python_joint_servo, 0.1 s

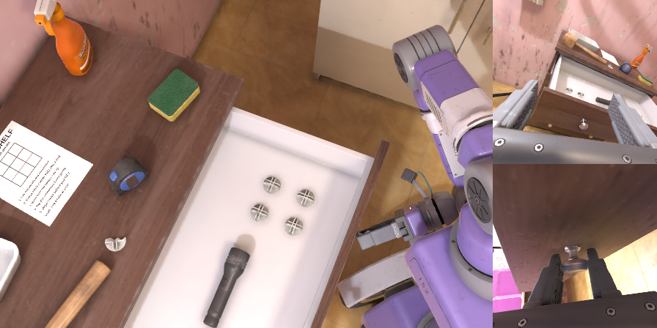R joints 97 85 -11 132 96 87 12, 165 -263 46, 94 -8 -34, -35 -35 -87, 34. L joints 42 36 -2 118 79 68 30, 444 244 283, 63 -76 -18, -71 -65 27, 94. Torso joints 216. Camera 463 -35 1230, -10 -37 -92, -93 37 -4
right.servo_j([1.691, 1.475, -0.193, 2.296, 1.683, 1.527, 0.203])
right.gripper.move(0.034)
left.servo_j([0.735, 0.632, -0.034, 2.067, 1.382, 1.194, 0.518])
left.gripper.move(0.094)
torso.move(0.216)

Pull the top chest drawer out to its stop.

right.servo_j([1.693, 1.474, -0.213, 2.302, 1.670, 1.518, 0.191])
right.gripper.move(0.054)
left.servo_j([0.737, 0.631, -0.035, 2.067, 1.380, 1.197, 0.518])
